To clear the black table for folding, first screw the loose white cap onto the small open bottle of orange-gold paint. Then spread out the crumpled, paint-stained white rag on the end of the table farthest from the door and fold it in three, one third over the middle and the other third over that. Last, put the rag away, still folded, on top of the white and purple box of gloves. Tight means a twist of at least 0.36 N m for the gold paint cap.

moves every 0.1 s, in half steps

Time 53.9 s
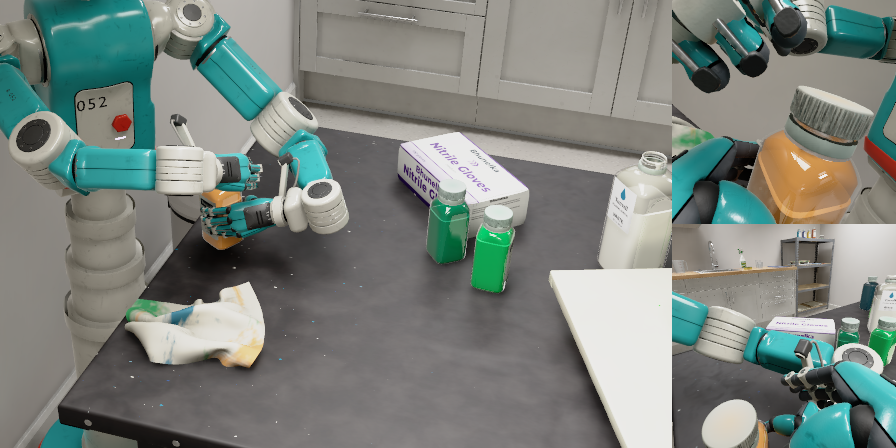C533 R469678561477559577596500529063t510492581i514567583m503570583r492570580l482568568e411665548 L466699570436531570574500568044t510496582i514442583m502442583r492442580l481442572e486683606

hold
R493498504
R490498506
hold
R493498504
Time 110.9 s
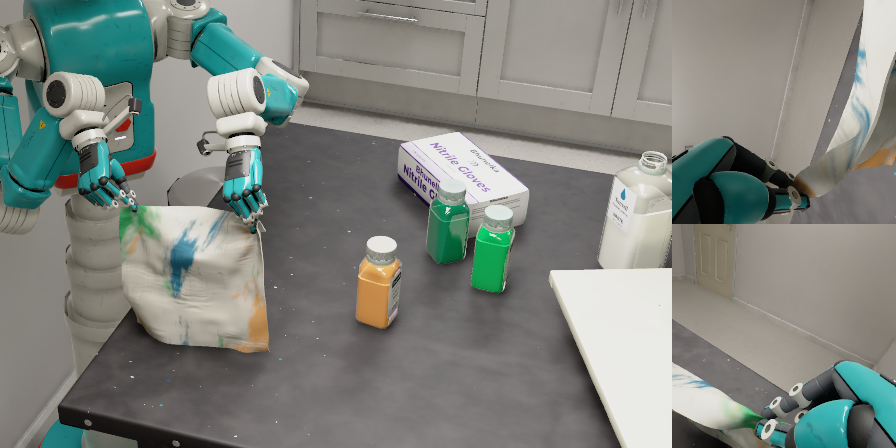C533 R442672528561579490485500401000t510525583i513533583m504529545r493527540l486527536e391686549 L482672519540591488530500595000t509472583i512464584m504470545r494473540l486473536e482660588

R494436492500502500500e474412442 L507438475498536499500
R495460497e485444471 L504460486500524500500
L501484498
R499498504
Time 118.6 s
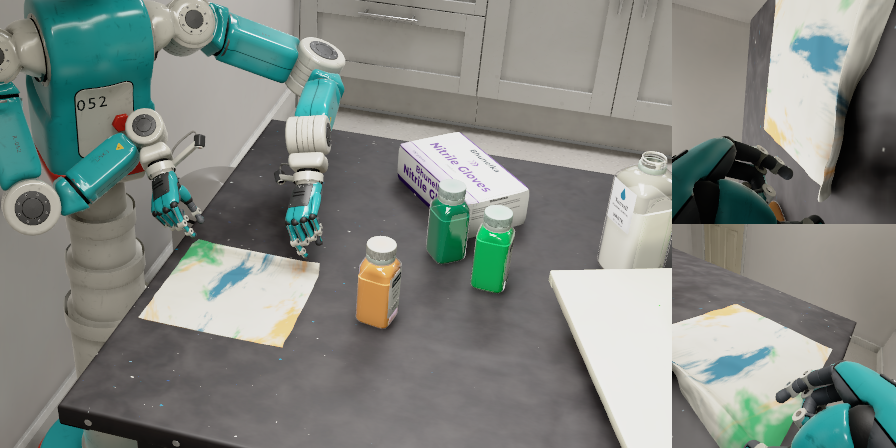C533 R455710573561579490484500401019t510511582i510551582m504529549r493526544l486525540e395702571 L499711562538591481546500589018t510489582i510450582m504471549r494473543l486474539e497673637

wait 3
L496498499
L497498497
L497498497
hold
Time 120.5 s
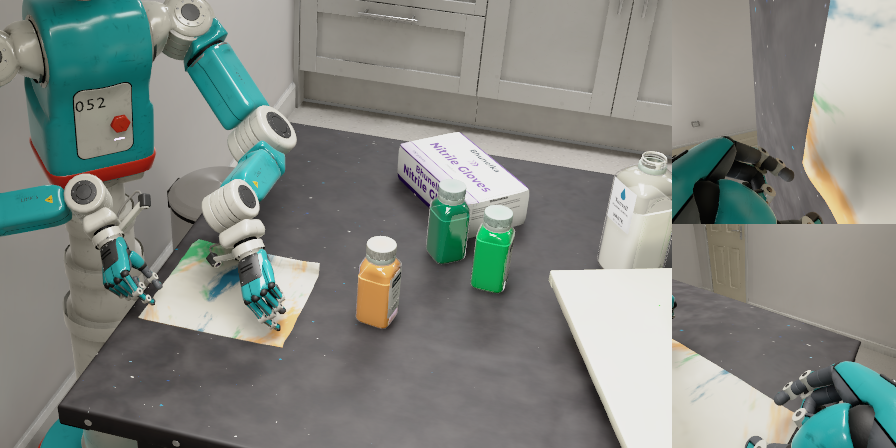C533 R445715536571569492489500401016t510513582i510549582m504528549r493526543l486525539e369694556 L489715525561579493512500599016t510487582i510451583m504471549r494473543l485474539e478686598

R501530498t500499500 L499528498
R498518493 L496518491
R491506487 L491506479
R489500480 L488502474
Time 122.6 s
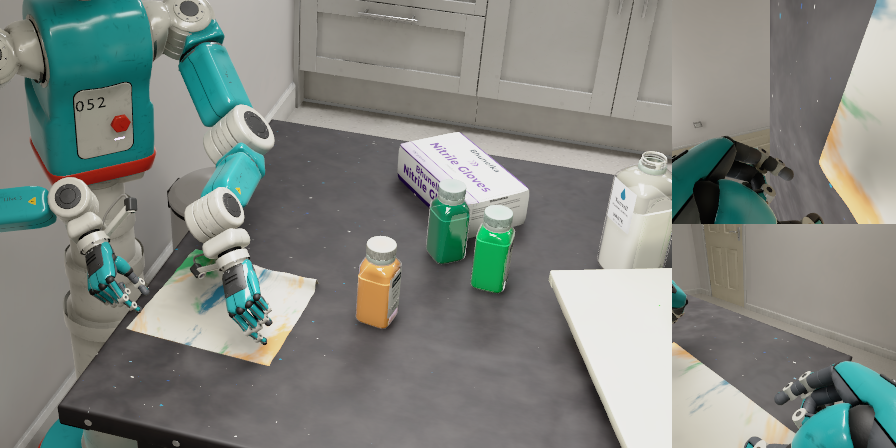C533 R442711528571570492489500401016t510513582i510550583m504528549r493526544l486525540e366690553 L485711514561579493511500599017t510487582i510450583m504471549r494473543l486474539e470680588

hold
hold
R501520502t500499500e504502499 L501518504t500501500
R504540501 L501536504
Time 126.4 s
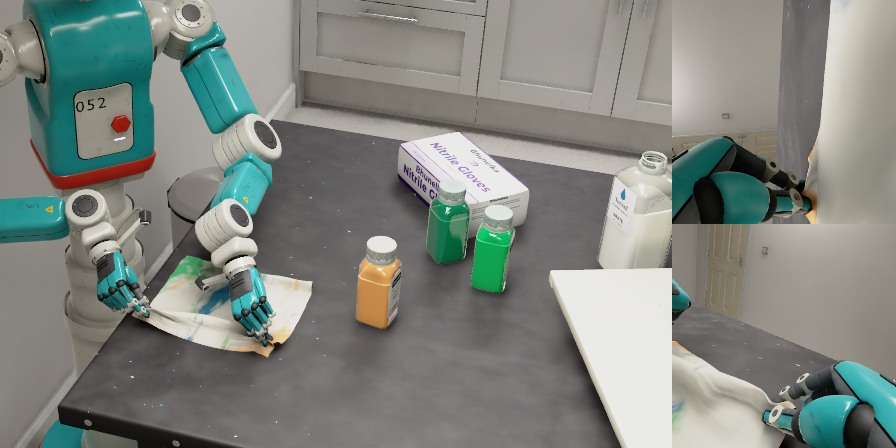C533 R444716530567571476490476403000t511533582i511543582m504529545r493527540l486526536e369694556 L485716516556579475510523597000t510474583i514467583m504471545r493473540l486473536e473687595

R503482511473500509500i500495499 L498484516473500509500
R502490509484500506500 L499490510482500506500
R501496504493500502500
L499498502
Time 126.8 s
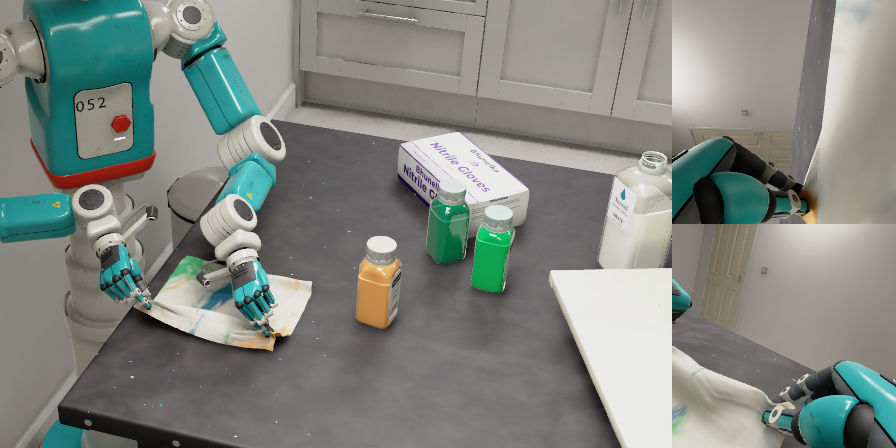C533 R444714531564570468491466406000t511533582i510543582m504529545r493527540l486527536e371695557 L485714517553578467509534594000t508474583i511466583m504471545r493473540l486473536e474690599

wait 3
R498500501
hold
hold
L499498502
hold
hold
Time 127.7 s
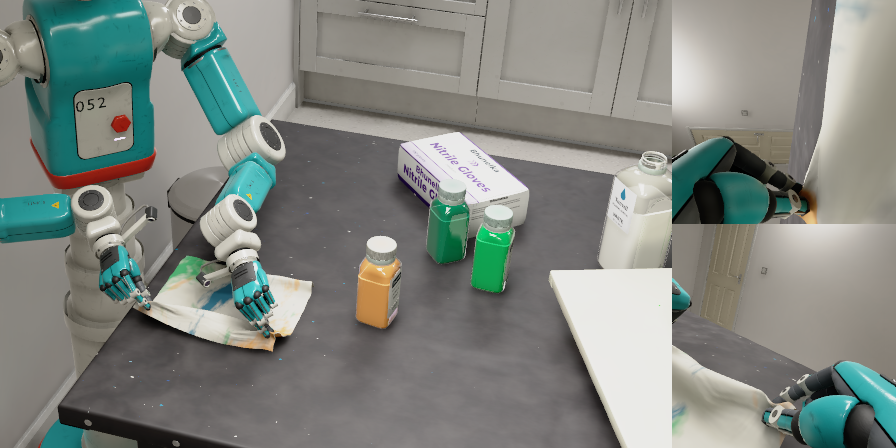C533 R444714531564570469491466406000t511533582i510543582m504529545r493527540l486527536e370695557 L485714517553578467509534594000t508474583i511466583m504471545r493473540l486473536e474690599

R502494515484500504500 L502494515484500504500
R507488527468500510500e521508506 L505488528468500510500
R511486536461500515500e527510507 L509486537461500515500
R513488537461498517500 L511488538461500517500
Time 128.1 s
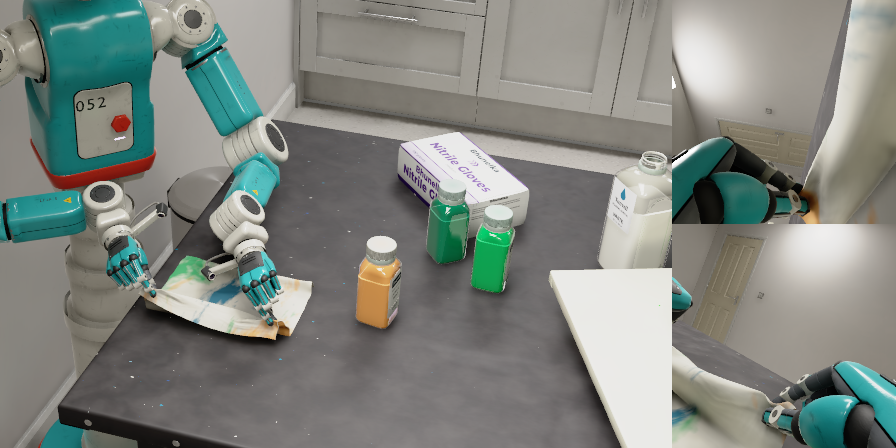C533 R446712536559567454494446416000t511533582i510543583m504529545r493527540l486527536e373696558 L487712522546573451505553584000t508474583i511466583m504471545r493473540l486473536e475695607

R512492534463498521500 L509492536464498520500
R510494532466498526500 L509494536467496524500
R510496532470496529500 L510496534470496529500
R510500534473494532500 L510500534473496532500
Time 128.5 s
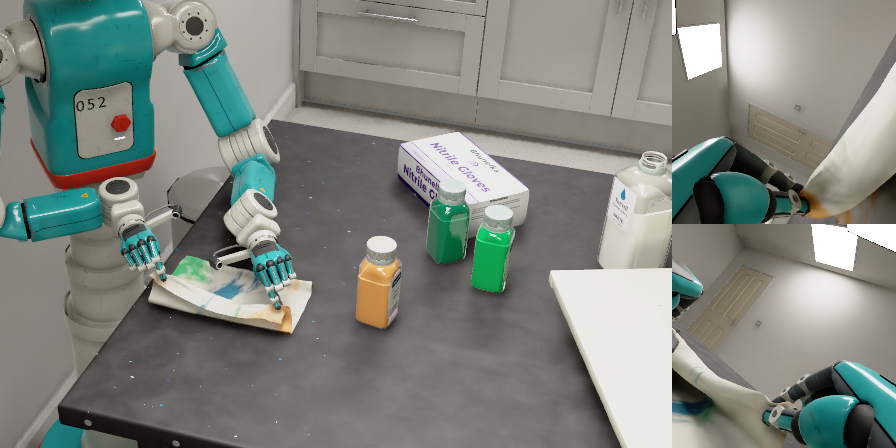C533 R448711542547564440509428431000t511533582i510543583m504529545r493527540l486527536e379699560 L489711529534568435491571570000t508474583i511466583m504471545r493473540l486473536e472701617

R510502532476494535500e527500501 L508504531476494535500
R510504532480494536500 L508506531478494538500
R510508532482492539500 L510508532482492539500
R510512532486492540500 L510510532484492539500
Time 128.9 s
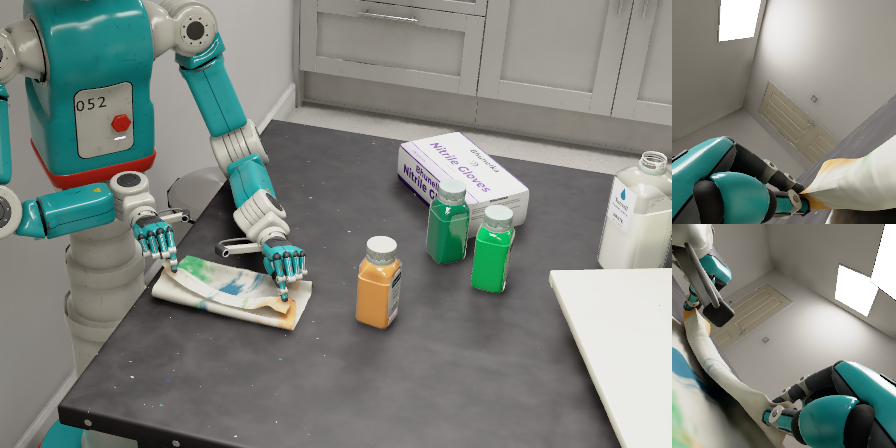C533 R450712548532566432533425443000t511533582i510543583m504529545r493527540l486527536e383699561 L491713535519565427467575558000t508474583i511466583m504471545r493473540l486473536e467704622

R509512529488492538500 L509512529488492538500
R508512525491492535500 L508512525491492535500
R504508516494494521500t499500500i500497500m500500501r500500501l500500501 L504508516494494521500t502495498i501504498m500500501r500500501l500500501
R500502506498498508500t499490501i500501500m500499503r500499502l500499503 Lt502503499i500495500m500501502l500501502
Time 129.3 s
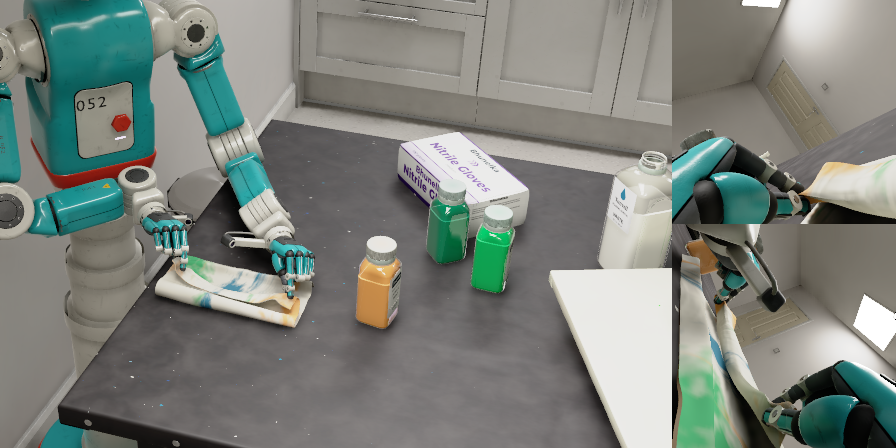C533 R452715552522567429550430449000t511532582i510543583m504529545r494527540l486526536e387700563 L492715539510563423450570551000t508474583i511466583m504471545r493473540l486473537e465705626

Rt499484500i500503500 Lt502509499i499489500m500500504
Rt499484500m500500503r500499502 Lt502510499i499488500r500500501l501501502
Li499491500r500500501l500500501
Rt500495500r500500501 Li499496500m500500501r500500501
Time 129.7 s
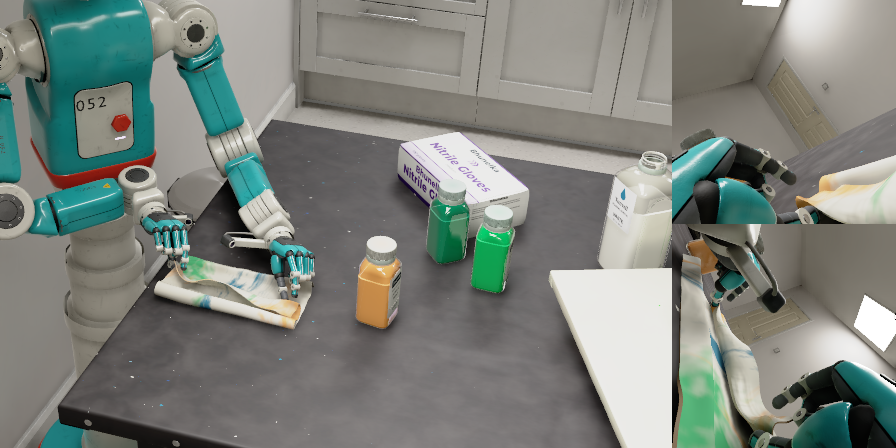C533 R452715552522567429550430449011t510516582i510546583m504529548r494526542l486525539e387700563 L492715539510563423450570551011t510484582i510454583m504471549r493473542l486474539e465705626

Rm500500501r500501501 Lt500501500r500500501l500500501
R498500501 Lr500500501
R499500504 L499498504i500501500r500500501
R500498508 L500498508
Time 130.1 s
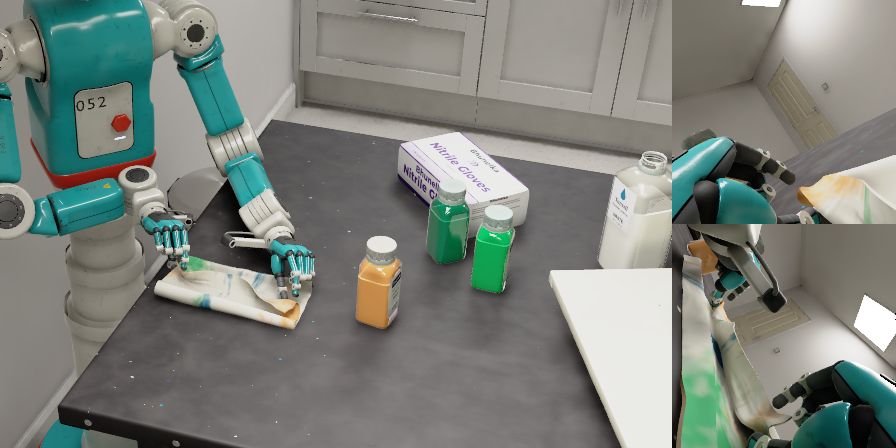C533 R452715553522568429550430449012t510516582i510546583m504529549r494527543l486526539e387700563 L492715539510564423450570551011t510484582i510454583m504471549r493473543l486475539e465705626

R501498511 L501498513
R501496513 L503496513
R502496517 L502494517
R503494519 L503494519
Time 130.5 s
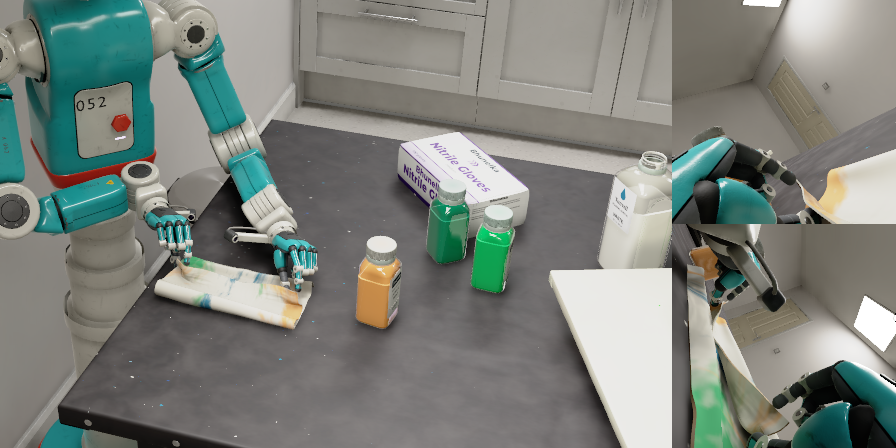C533 R453714555522568430550430448012t510516582i510546583m504529549r494527543l486526539e388701564 L493714542510564423450570552011t510484582i510454583m504471549r493473543l486475540e466705629

R505488522 L503486521
R505480522 L503480519
R504470516 L502472515
R502466509e507502506 L501466511e528486511
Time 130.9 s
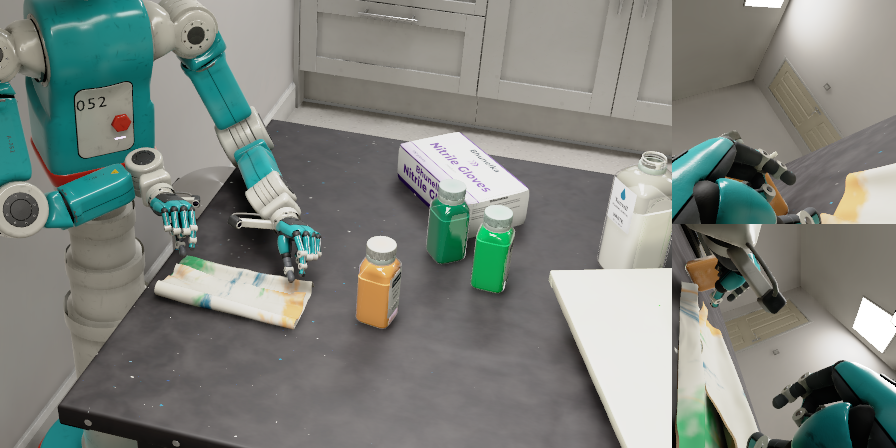C533 R454709559522568430550430449012t510516582i510546583m504529549r494527543l486526539e391701566 L494710546510564423450570551011t510484582i510454583m504471549r493473543l486475540e468704633

R499466504 L500464506e527486507
R497470503 L499468502
R496480501 L498480501
hold
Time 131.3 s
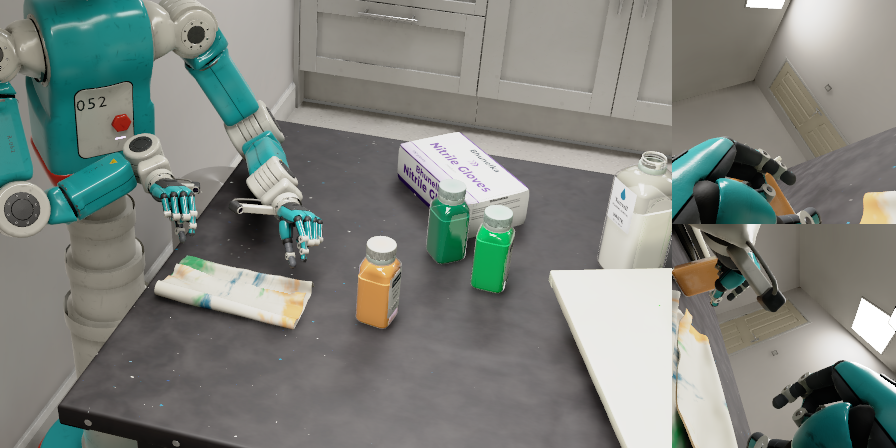C533 R454705559522568430550430449012t510516582i510546583m504529549r494527543l486526539e392701566 L495705546510564423450570552011t510484582i510454583m504471549r493473543l486475540e472702634

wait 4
L496498499
hold
hold
hold
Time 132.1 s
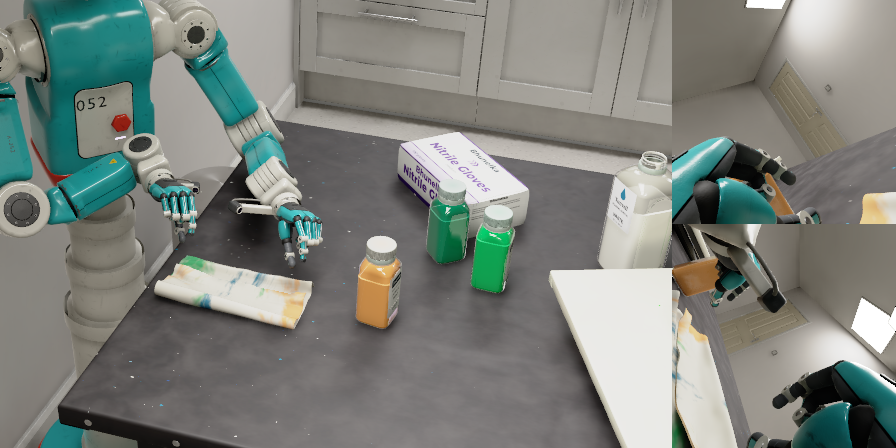C533 R454705559522567429550430449012t510516582i510546583m504529549r494527543l486526539e392701566 L494705546510564423450570551011t510484582i510454583m504471549r493473543l486475540e472702634

R497502497513508489500t500499500i500501500 L495502497514508487500t500501500i500498500
R495506495527518476500t500498500i500502500 L493504494528514472500t500503500i500497500
R494508492533522469500i500502500 L495506495534518465500
R494506492535522470500t500497500i500503500 L495506495534520465500t500503500i500497500
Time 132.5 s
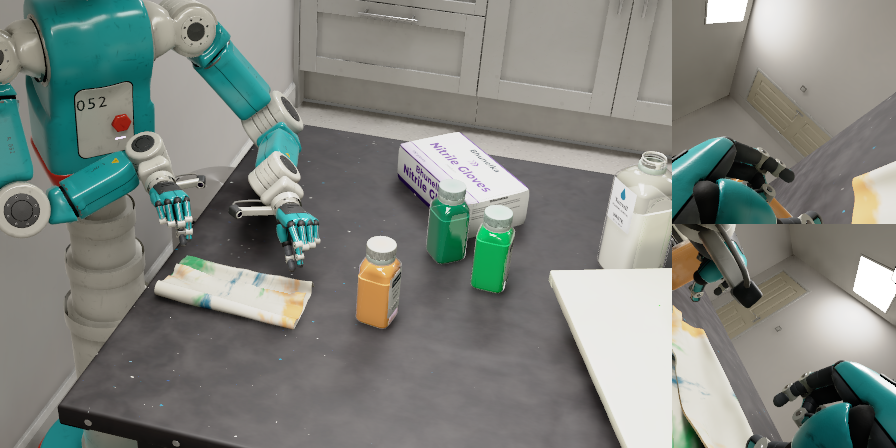C533 R454706558526576440531435431014t510514582i510548583m504529549r494527543l486526539e391702569 L494706545516574435469566568015t510486582i510452583m504471549r493473543l486475540e480697634

R494506492535522470500 L493506494534520463500t500502500
R493508494535522470500t500497500i500503500 L493506496534518463500t500503500i500497500
R493508494533522469500e499506512 L493506496534518463500
R493508494533522469500t500497500i500503500 L493506494536518466500t500503500i500497500
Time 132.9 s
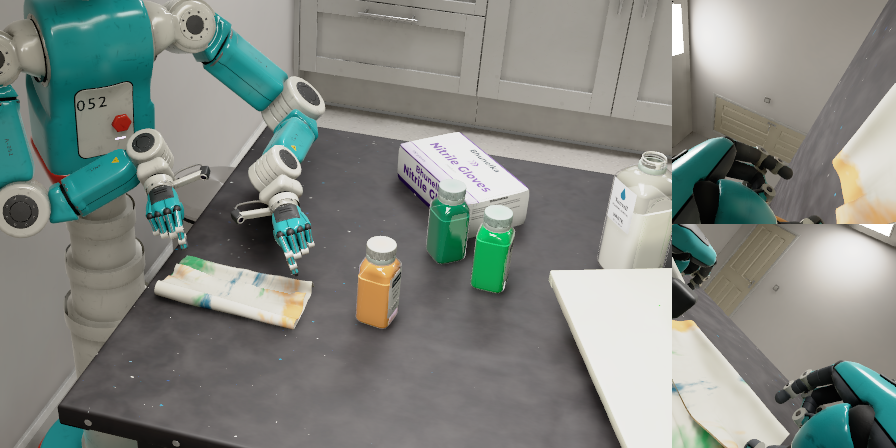C533 R453708557535582455506450414018t510511582i510551583m504529549r494527543l486526539e391704573 L493708544529583452496551586019t510489582i510449583m504471549r493473543l486475540e489688630

R494508492535522470500 L493508494536518466500
R492508492535522470500t500497500i500503500 L493508494534520465500t500503500i500498500
R491508494533522469500 L493508496534520463500
R493508494533522469500t500497500i500503500 L493508496534518463500t500503500i500498500
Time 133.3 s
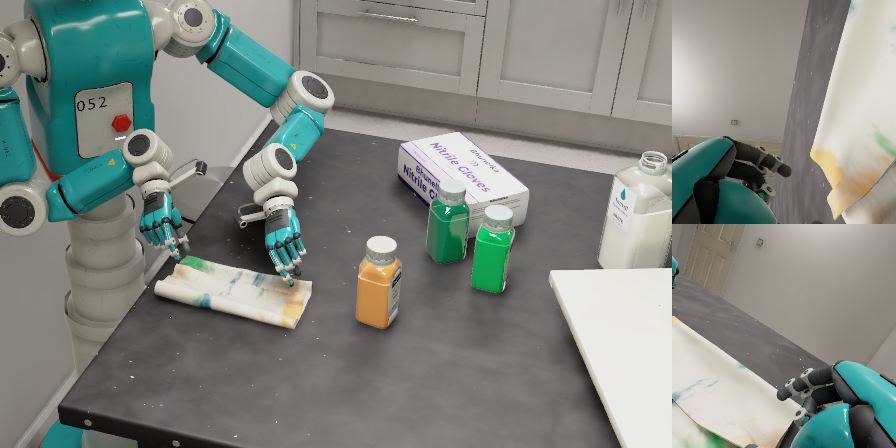C533 R452710556548582469482475405023t510508582i510554583m504529549r494527543l486526539e390706577 L493710543546583468519526595023t510492582i510447583m504471549r493473543l486475540e492683624

R493508494533522469500i500502500 L491508494534518465500i500498500
R493508494530520473500e495502511 L491506494531518469500
R495504497519512482500 L495504497520510480500
L496500501508504494500
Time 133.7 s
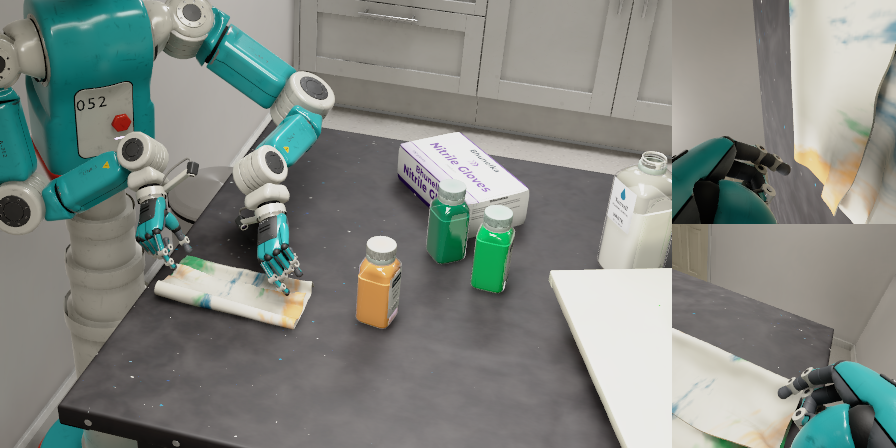C533 R452711555558579477469496405025t509507582i510555583m504529549r494527543l486526539e389706580 L492712542558579478531504595025t510493582i510445583m504471549r493473543l486475540e493680618

R498500501
L498498501
R498502501 L498502499
R498516499 L496516501
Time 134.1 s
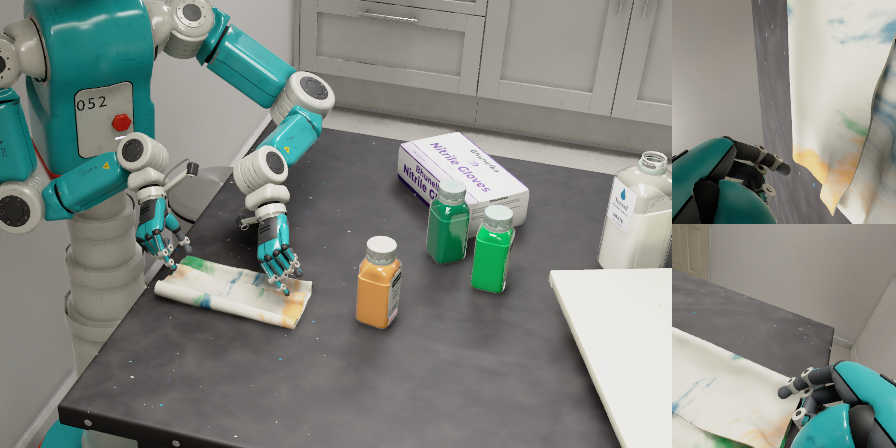C533 R452712555558578477469495405025t509507582i510555583m504529549r494527543l486526539e389707580 L492712542557579478531504595025t510494582i510445583m504471549r493473543l486475540e493680618

R498532499498500501500 L493530502
R498536499 L493534502
R498528499t500497500i500502500 L496528501t500502500i500497500
R496516499 L496516499
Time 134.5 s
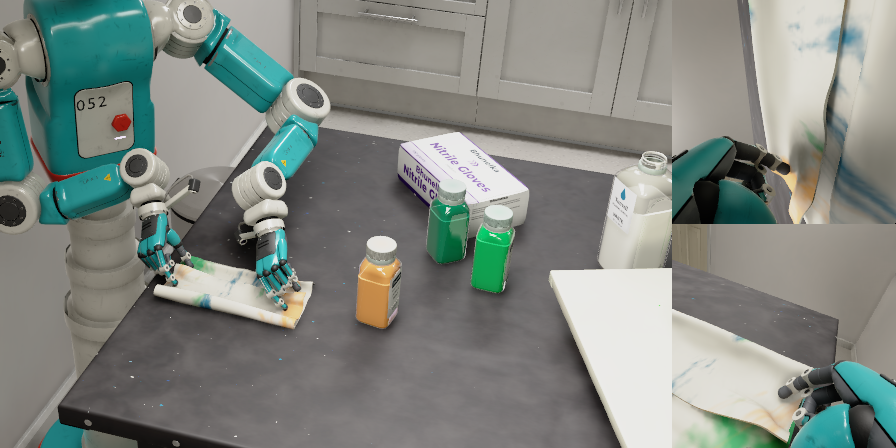C533 R452719555557579476469494405026t511506582i510556583m504529549r494527543l486526539e387707581 L492719542557579477531505595027t509494582i510444583m504471549r493473543l486475540e491683618

R497506497t500495500i500504500 L497504497t500505500i500495500
R497502495t498494500 L497500495i500497500
R500502494t496492499i500505500 L497500495t502507500i500496500
R498502493t495493499 L497500495t503506500i500497500
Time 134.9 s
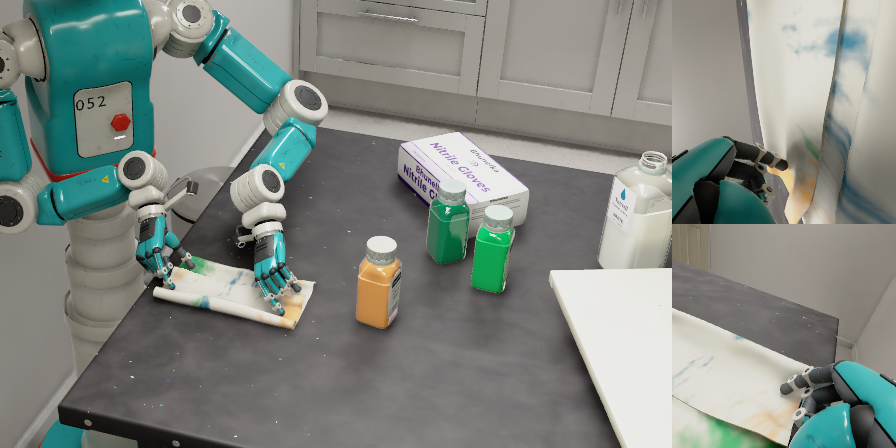C533 R452719553557579477469495405034t513501582i510561583m504529549r494527543l486526539e386707581 L491719541557579478531504595034t508499582i510439583m504471549r493473543l486475540e490684617

R497502495t495491499i500505500 L497500495t503508500i500495500
R497500495t494492499 L497500497t504507499
R497500497t493491498i500504500 L497500497t504508498i500494499
R497500497i500503500 L497498497t505506499
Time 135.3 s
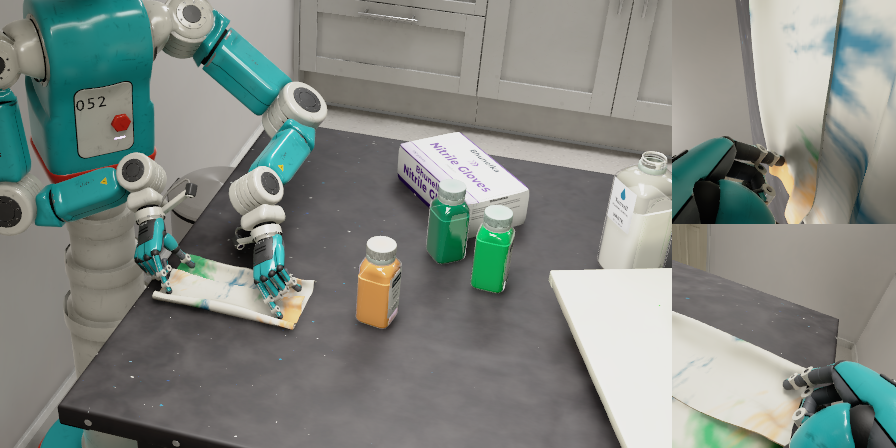C533 R451719552557579477469495405045t512492581i510566583m504529549r494527543l486526539e386707580 L491719540557579478531504595044t508507581i510433583m504471549r493473543l486475540e490684616

R497500497t493494497i500504499 L497498495t506507498i501494498
R497500495 L497498495i500497499
R497500495 L497500497i500499500
Rt494499499 L496500499t504500500
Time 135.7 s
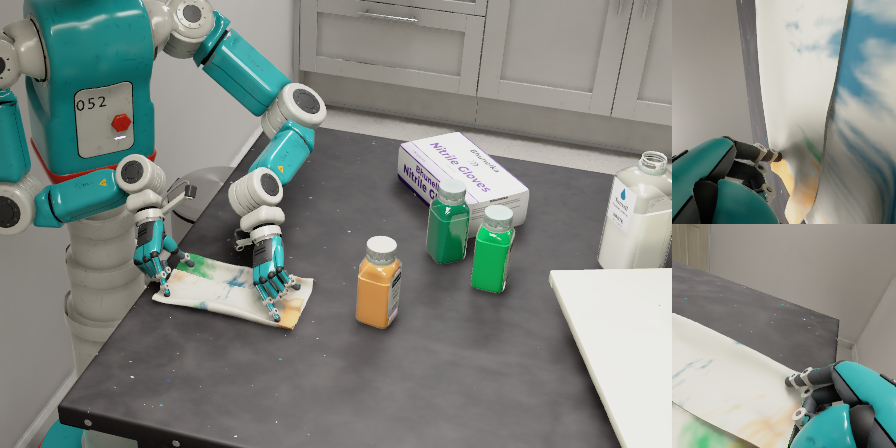C533 R451719551557579477469495405052t510487579i510569582m504529549r494527543l486526539e386707580 L491719539557579478531504595052t510513579i510430582m504471549r493473543l486475540e490684615

Rt495501500
R496496501t495503500 L496494501t503498501
R496492501t495505501 L498490501t503496501
R498484501t496506501 L498484499t502496502
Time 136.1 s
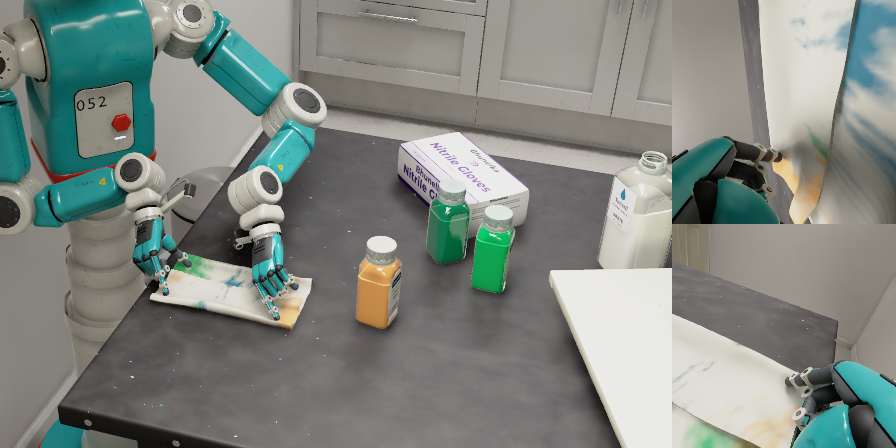C533 R451718551557579477469494405049t506490580i510569582m504529549r494527543l486526539e386707580 L491718539557579478531504595049t513510580i510430582m504471549r493473543l486475540e490684615

R498478501t498506502 L498478501t498497501
R498472501t503502502 L498472501
R498470501t504500501e509496488 L498470501t497499500
R498480499t504499501 L498480501
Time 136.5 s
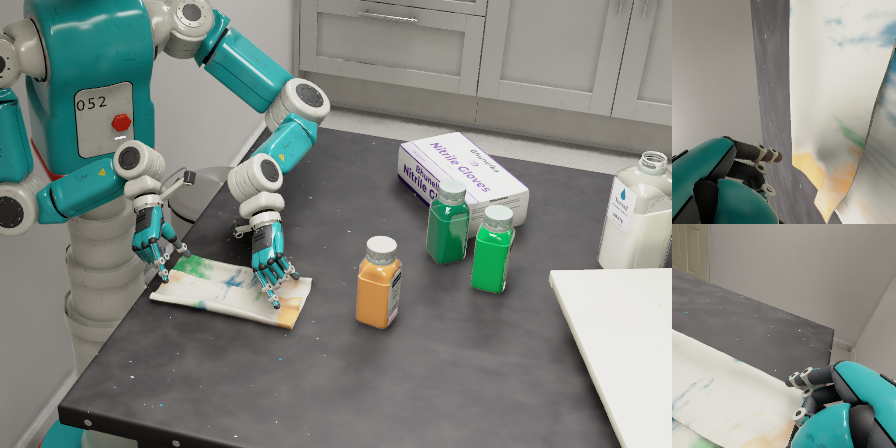C533 R451713551557579476469494405046t508493581i510569582m504529549r494527543l486526539e387706579 L491713539557579478531504595047t510508581i510430582m504471549r493473543l486475540e491682615

hold
hold
Rt501500500
R497498503t500506501i500495501 L498498501t500493501i500505501r500501501
R497498510501502498500t500514501i500488501 L500498508499502496500t500485501i500512501
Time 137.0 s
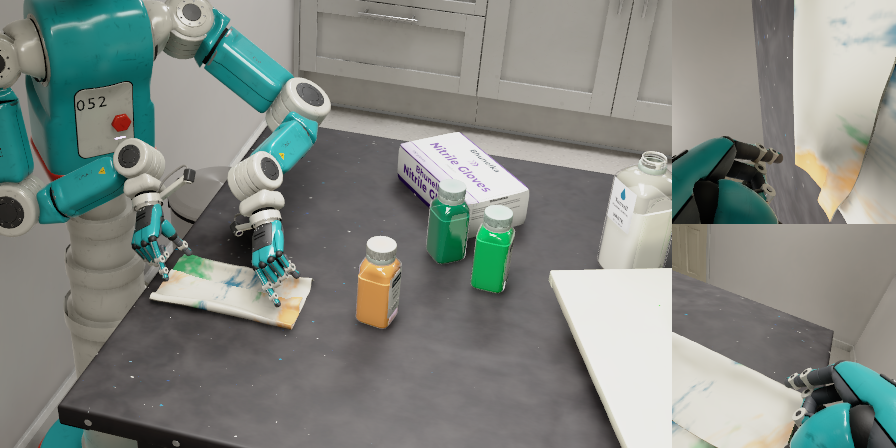C533 R451712551557579476469494405042t510495582i510566583m504529549r494527543l486526539e387706578 L491712539557579477531504595042t510505582i510433582m504471549r493473543l486475540e491682615

R498498516502506499500i500488500 L502498515500506494500t500485501i500514501
R500500523502508499500t500511500 L507498522500508492500t500488500i500512500
R501500527502510499500t500508499i500493499 L507498527500510492500t500491500i500510500
R500498531502510499500t500506500 L509500529499510489500t501493499i501509499r500500499l500500499
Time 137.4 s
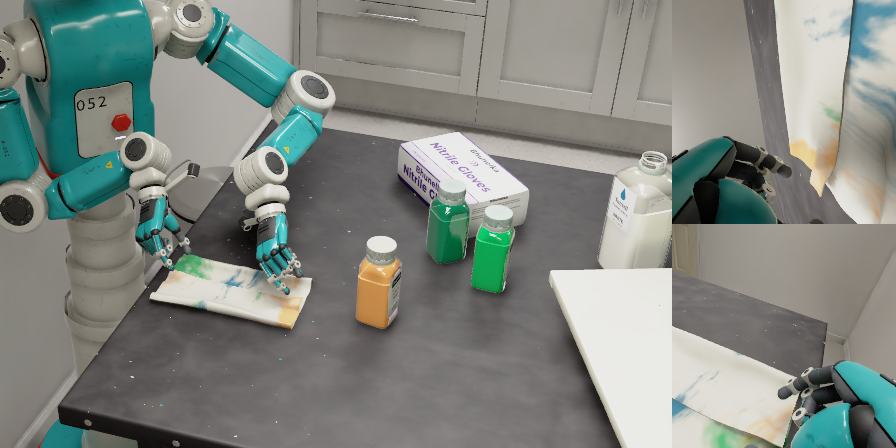C533 R452712556556578474463496407021t510510582i510554583m504529549r494527543l486526539e389707582 L493712544560575473537503593019t510490582i510449583m504471549r493474544l486475540e493680619

R500498533504512499500t500501500i500494500 L511500530499512489500t500501500i500503500r500499500l500499500
R500498531504512499500i500499500e517500513 L509498529499510489500t500499500r500499500
R499498527502510499500t501509498i501490498m500500499e515498504 L507498527500510492500t500489498i501512497m500500499r500500499l501500500
R499498520502508499500t500502500i500499500m499500500e512498501 L505498520500508494500t500499500i500501500m499500500r500501500
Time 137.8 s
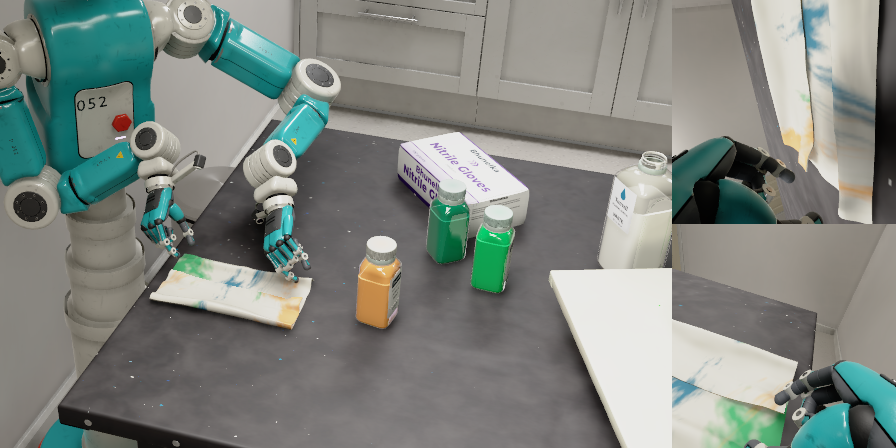C533 R452712562555579472456499410014t510514582i510546582m504529549r494527543l486526539e393707585 L495712549563571468544501590010t510484581i511457582m504471549r493473543l486474539e495678626

R498498516502506499500t501511498i501489498m500500499e510498501 L504500516499506496500t500501500i500498500m500500501
R499498510t500497501i500504501m500500501e507498498 Lm500500501r500500501
L499498504501500498500
Ri499506501 L498498501501500498500
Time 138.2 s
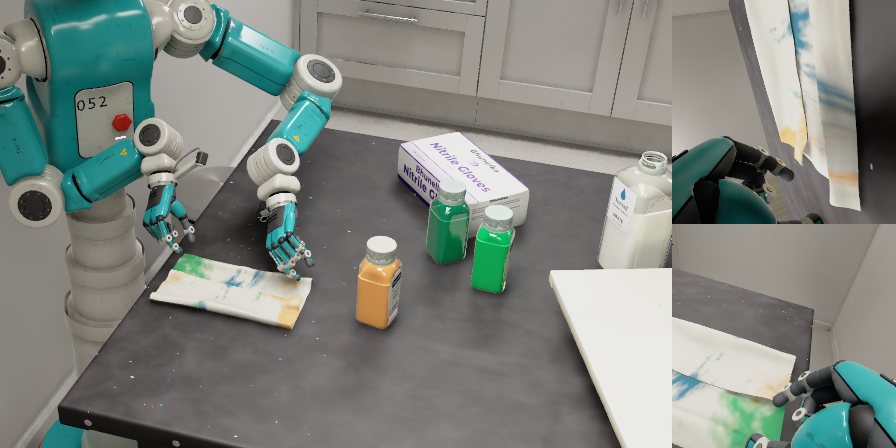C533 R452712564555579471454500411015t510514582i511548583m504529549r494527543l486526539e394706585 L496712551564570467546500589016t510487582i510451583m504471549r493474544l486474539e496677628

hold
R498502501i500501500 L498500501i500499500
R498516499i500501500e496500493 L497514503
R499532498e490502491 L495530503
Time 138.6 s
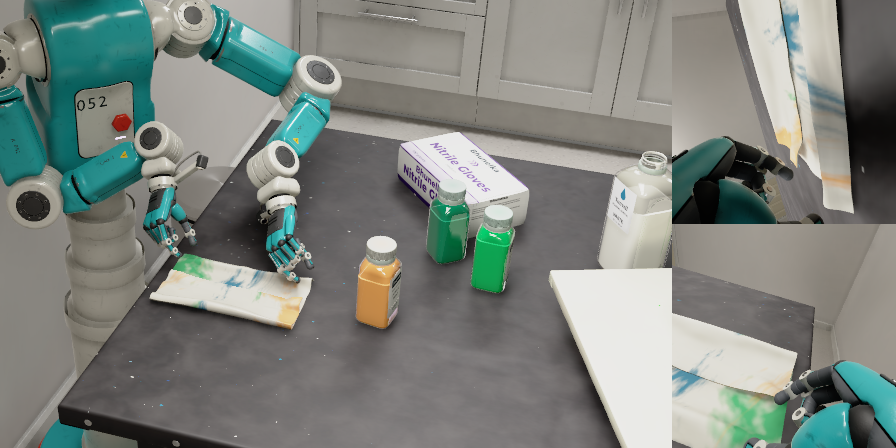C533 R452714564555579471454500411017t510512583i510550583m504529549r494527543l486526539e393706585 L496714551564569467546500589017t510488582i510450583m504471549r493474544l486474539e495678628

R499534498e491502496 L495534503
R498528501e492502500 L495526503
R498516501 L498514501
L498504501
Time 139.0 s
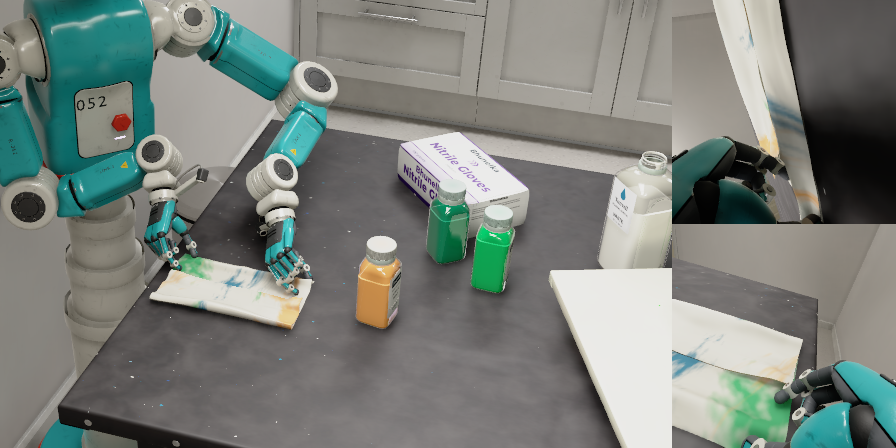C533 R452719564555578471454500411017t512512582i511550583m504529549r494527543l486526539e392707584 L496719551564569467546500589017t509488582i510450583m504471549r493474544l486474539e494681628

hold
Rt498506499i499496500 Lt501496500i500504500
hold
Rt498506500 Lt501496500i500505500
Rt498504500i499495500 Lt501496500i500505500
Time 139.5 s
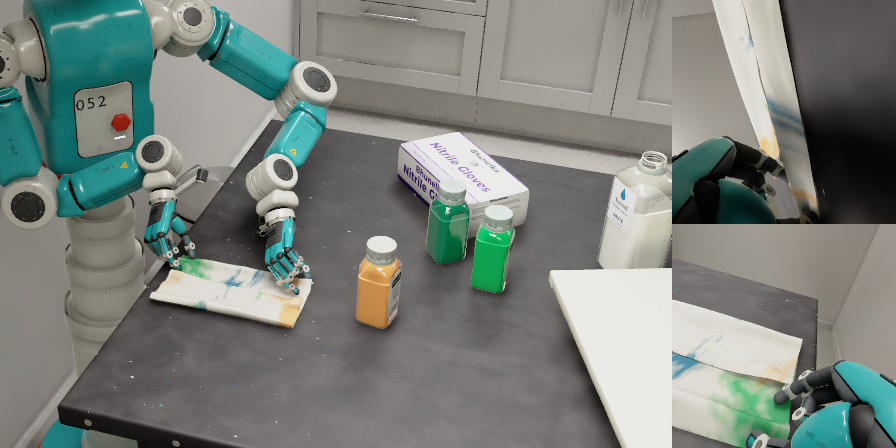C533 R452719563555578471454499411012t511517582i511549583m504529549r494527543l486526539e392707584 L496719551564569467546500589013t509485582i510452583m504471549r493474544l486474539e494681628

Rt498503500 Lt501496500i500505500
Rt498504500i499495500 Li501505500
R498504501t499504500i500494500 Lt501496500i501506500
Rt499505500i500493500 Li501506500
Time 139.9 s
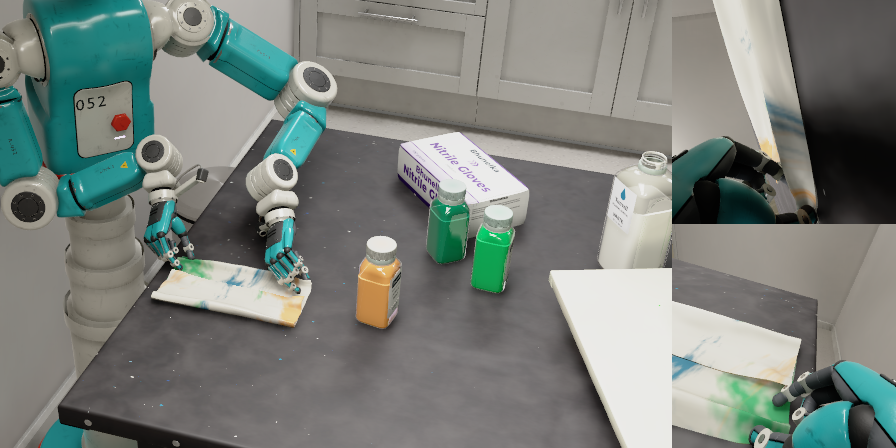C533 R452719563555578471454499411008t511520582i511547583m504529549r494527543l486526539e392707584 L496719551564569467546500589008t509481582i510455583m504471549r493474544l486474539e494681628

Rt499505500i500492500 Lt501496500i501507499
Rt499505500i500491499 Lt501496500i501508499
Rt499505500i500490499 Li501508499
Rt499506500i500490499 Lt501496500
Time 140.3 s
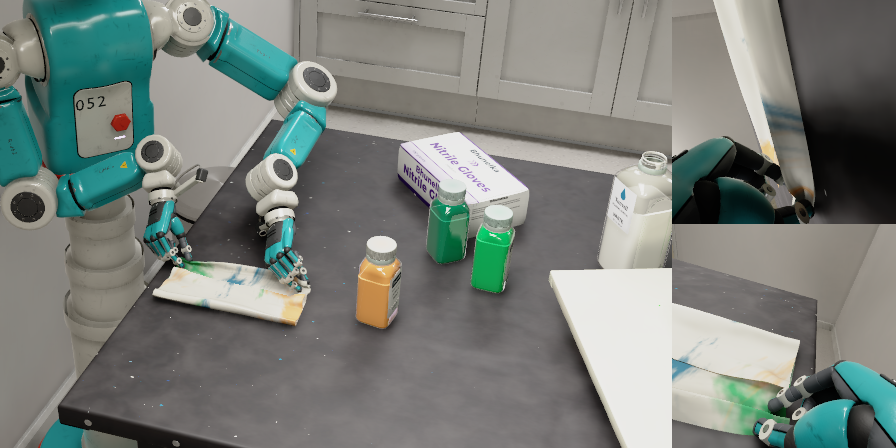C533 R452719563555578471454499411000t512525583i511541584m504529549r494527543l486526539e392707584 L495719551564569467546500589002t509477582i510460583m504471549r493474544l486474539e494681628

Rt498507500i500492499 Lt500496500i501507499
Rt498507499i500492498 Lt500496500i501507499
Rt498507498i501492497 Lt500495500i501508498
Rt498507498i500494498 Lt501494500i501508498
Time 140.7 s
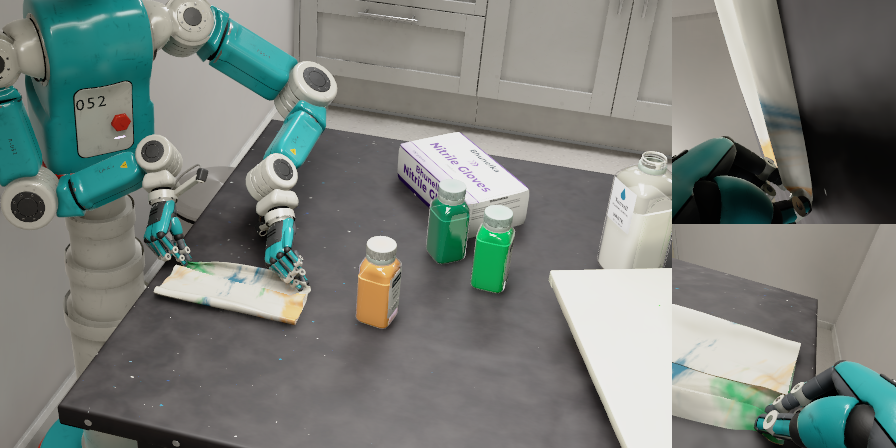C533 R452719563555578471454499411000t512527583i511537584m504529549r494527543l486526539e392707584 L495719551564569467546500589000t509475582i510462584m504471549r493474544l486474539e494681628

Rt499512496i502489496m500500498r500500499 Lt501494500i501508498
Ri501489496r500500498l501501499 Lt501493499
Rm500500498l501500498 Lt502494499i501505499
Rm500500498r500500498 Lt503488497i502510497m500500499r500500499
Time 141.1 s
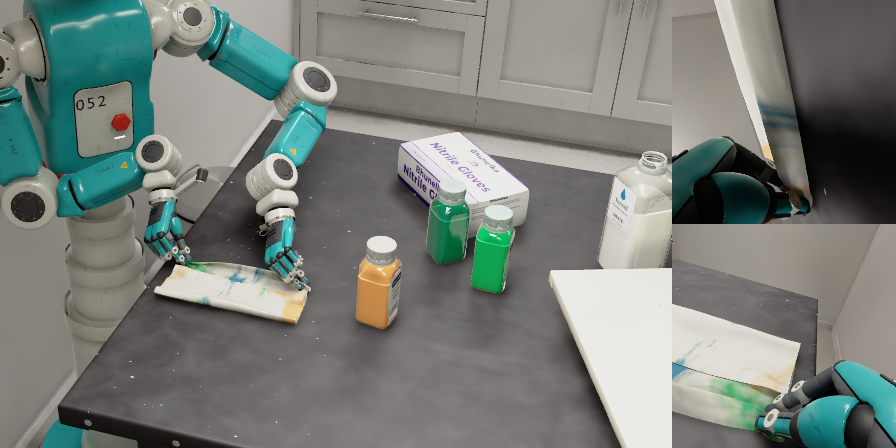C533 R452719563555578471454499411000t512528583i511537584m504529548r494527542l486526538e392707584 L496719551564569467546500589000t508474583i510463584m504471549r493474544l486474539e494681628

Rm500500498l500500498 Lt503487496i502511496m500500498r500500498l500500499
Rm500500498 Ll500500498
Rm500500498r500501499 Lm500500498r500500498
Lm500500498r500500498
Rl500501500 Li502512496m500500498l500500499
R498504499504500499500 L498500499502500499500m500500498
R499496498520500495500 L497494495518500496500r500499499l500499499
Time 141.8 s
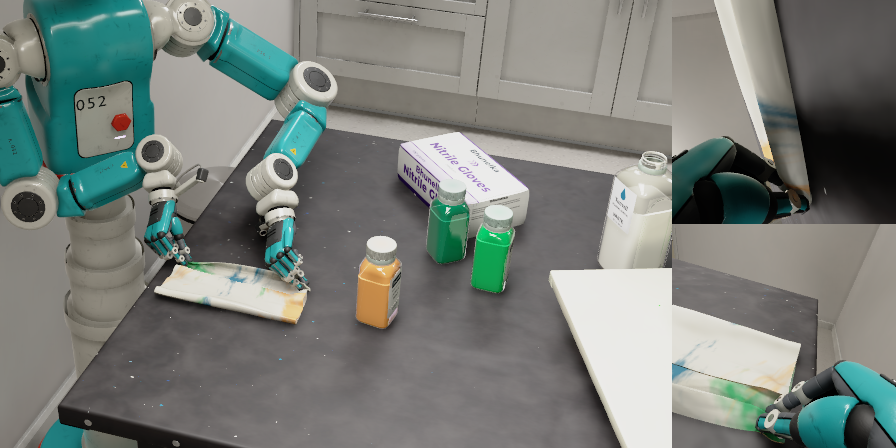C533 R452719563555578472454500411000t512528583i510537584m504529545r494527540l486527536e392707584 L496719551564569467546499589000t508473583i510463584m504471546r493474541l486474537e494681628

R498488493536500491500 L494488492534500490500
R497484489542500488500 L492482490542500488500i502510497
R495480486545500487500t499510497i502490497 L490480491545500487500e501476440
R493482486545500487500e507496487 L488482489542500488500
